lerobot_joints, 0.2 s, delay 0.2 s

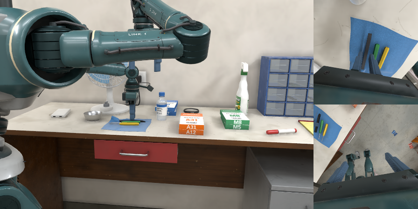R joints 92 43 -63 114 -76 115 -105, 380 -172 395, 0 0 -100, 0 -100 0, 110. L joints 77 17 -88 59 80 -82 -6, 574 110 135, -1 -1 -100, -75 -66 1, 20. Torso joints 374. Base. Camera -247 -827 469, 71 67 -22, 69 -72 1
{"right_j1.pos": 92.1, "right_j2.pos": 42.9, "right_j3.pos": -63.4, "right_j4.pos": 114.0, "right_j5.pos": -76.3, "right_j6.pos": 114.8, "right_j7.pos": -105.5, "right_grip.pos": 100, "left_j1.pos": 76.8, "left_j2.pos": 16.7, "left_j3.pos": -87.6, "left_j4.pos": 59.2, "left_j5.pos": 80.5, "left_j6.pos": -82.5, "left_j7.pos": -6.1, "left_grip.pos": 18, "t1.pos": 373.9, "forward.pos": 0.0, "left.pos": 0.0, "turn_left.pos": 0.0}

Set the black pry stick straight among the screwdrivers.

{"right_j1.pos": 92.1, "right_j2.pos": 42.9, "right_j3.pos": -63.3, "right_j4.pos": 114.1, "right_j5.pos": -76.3, "right_j6.pos": 114.8, "right_j7.pos": -105.5, "right_grip.pos": 100, "left_j1.pos": 75.6, "left_j2.pos": 16.1, "left_j3.pos": -87.8, "left_j4.pos": 57.9, "left_j5.pos": 79.7, "left_j6.pos": -81.2, "left_j7.pos": -6.6, "left_grip.pos": 15, "t1.pos": 373.9, "forward.pos": 0.1, "left.pos": -0.2, "turn_left.pos": 0.0}
